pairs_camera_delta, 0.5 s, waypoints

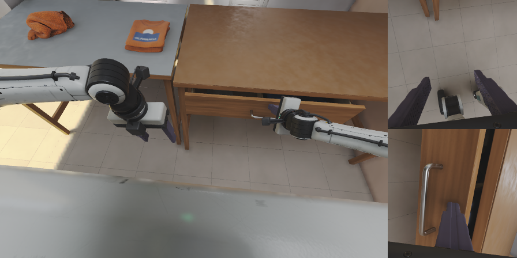R 336 -94 715, 9 -34 94, 7 -94 -35, 0. L -109 26 520, 14 42 90, 98 3 -17, 81. Base. Head 6 60. Camera 669, 0 -50 -87

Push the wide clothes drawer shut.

R: position x=+0 y=-6 z=+5 rotation rx=+0.0 ry=+0.0 rz=+0.1 | L: position x=+0 y=+0 z=+0 | base forward=+0 left=+0 turn_left=+0.0
